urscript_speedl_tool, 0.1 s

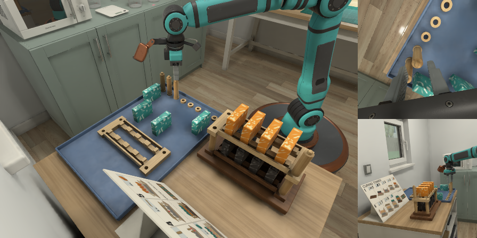R -17 502 785, 0 100 0, 5 0 -100, 35. Camera 1436, -1 70 71, 100 1 0

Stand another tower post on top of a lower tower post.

speedl(in_tool([-0.001, 0.000, 0.114, 0.00, 0.00, 0.00]), a=5)
rq_move(174)
